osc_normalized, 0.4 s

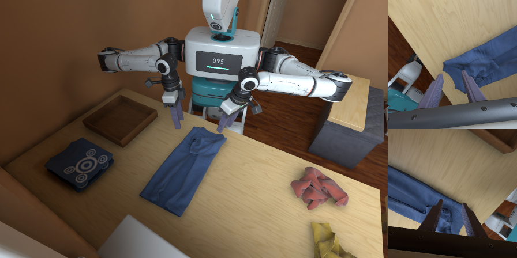R 380 -119 103, 5 14 -99, -100 -6 -6, 48. L 358 74 97, -10 -20 -97, 82 -57 4, 48. Base. Camera 976 87 690, -69 -16 -71, -23 97 0

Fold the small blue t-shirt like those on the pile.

[-0.283, 0.209, -0.158, 0.133, -0.013, -0.368, 0.25, -0.045, 0.026, -0.130, -0.041, 0.010, 0.338, 0.25, 0.000, 0.000, 0.000]
